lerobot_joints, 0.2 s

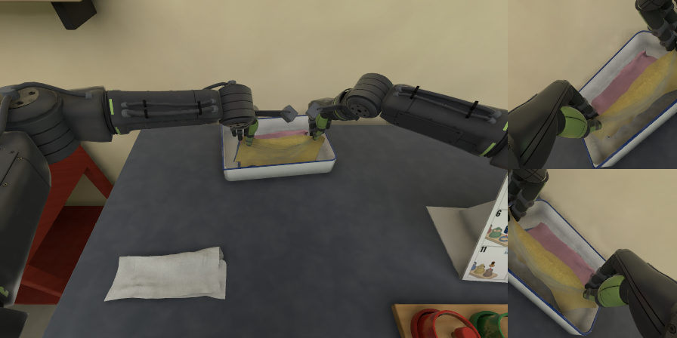R joints 85 44 -91 93 60 -52 41, 597 -169 133, 7 2 -100, 95 31 7, 0, tips 13 37 126, 17 49 125, 5 48 126, -13 47 122, -28 49 109. L joints 91 19 -99 91 50 -68 78, 576 9 131, 7 0 -100, -99 9 -7, 0, tips 13 -37 126, 17 -51 126, 4 -51 126, -13 -47 121, -28 -49 109. Torso joints 406. Base. Head 0 50. Camera 101 -1 570, 64 0 -77, 0 -100 0
{"right_j1.pos": 85.1, "right_j2.pos": 44.3, "right_j3.pos": -90.7, "right_j4.pos": 93.4, "right_j5.pos": 60.4, "right_j6.pos": -52.2, "right_j7.pos": 40.5, "right_grip.pos": 0, "right_thumb_x.pos": 13.1, "right_thumb_y.pos": 37.0, "right_thumb_z.pos": 125.8, "right_index_x.pos": 17.4, "right_index_y.pos": 48.7, "right_index_z.pos": 124.8, "right_middle_x.pos": 5.1, "right_middle_y.pos": 47.9, "right_middle_z.pos": 126.0, "right_ring_x.pos": -13.0, "right_ring_y.pos": 47.2, "right_ring_z.pos": 121.6, "right_little_x.pos": -27.5, "right_little_y.pos": 48.8, "right_little_z.pos": 109.3, "left_j1.pos": 90.8, "left_j2.pos": 18.7, "left_j3.pos": -99.2, "left_j4.pos": 90.6, "left_j5.pos": 49.7, "left_j6.pos": -68.5, "left_j7.pos": 77.9, "left_grip.pos": 0, "left_thumb_x.pos": 13.5, "left_thumb_y.pos": -37.3, "left_thumb_z.pos": 125.7, "left_index_x.pos": 16.8, "left_index_y.pos": -51.0, "left_index_z.pos": 125.5, "left_middle_x.pos": 4.0, "left_middle_y.pos": -50.8, "left_middle_z.pos": 126.4, "left_ring_x.pos": -12.8, "left_ring_y.pos": -47.2, "left_ring_z.pos": 121.3, "left_little_x.pos": -27.8, "left_little_y.pos": -49.2, "left_little_z.pos": 109.3, "t1.pos": 406.0, "forward.pos": 0.0, "left.pos": 0.0, "turn_left.pos": 0.0, "pan.pos": 0.0, "tilt.pos": 50.0}

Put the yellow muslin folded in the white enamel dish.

{"right_j1.pos": 84.0, "right_j2.pos": 42.3, "right_j3.pos": -91.3, "right_j4.pos": 90.1, "right_j5.pos": 60.5, "right_j6.pos": -50.9, "right_j7.pos": 39.4, "right_grip.pos": 0, "right_thumb_x.pos": 17.2, "right_thumb_y.pos": 64.2, "right_thumb_z.pos": 115.3, "right_index_x.pos": 19.2, "right_index_y.pos": 36.1, "right_index_z.pos": 119.9, "right_middle_x.pos": 5.1, "right_middle_y.pos": 41.1, "right_middle_z.pos": 122.5, "right_ring_x.pos": -13.0, "right_ring_y.pos": 47.9, "right_ring_z.pos": 121.6, "right_little_x.pos": -27.5, "right_little_y.pos": 49.6, "right_little_z.pos": 109.2, "left_j1.pos": 89.2, "left_j2.pos": 17.8, "left_j3.pos": -99.5, "left_j4.pos": 87.1, "left_j5.pos": 50.0, "left_j6.pos": -66.6, "left_j7.pos": 76.0, "left_grip.pos": 0, "left_thumb_x.pos": 17.4, "left_thumb_y.pos": -63.1, "left_thumb_z.pos": 115.8, "left_index_x.pos": 19.3, "left_index_y.pos": -36.4, "left_index_z.pos": 119.6, "left_middle_x.pos": 4.3, "left_middle_y.pos": -43.0, "left_middle_z.pos": 122.8, "left_ring_x.pos": -12.8, "left_ring_y.pos": -47.1, "left_ring_z.pos": 121.4, "left_little_x.pos": -27.7, "left_little_y.pos": -49.1, "left_little_z.pos": 109.3, "t1.pos": 405.1, "forward.pos": 0.0, "left.pos": 0.0, "turn_left.pos": 0.0, "pan.pos": 0.0, "tilt.pos": 50.0}
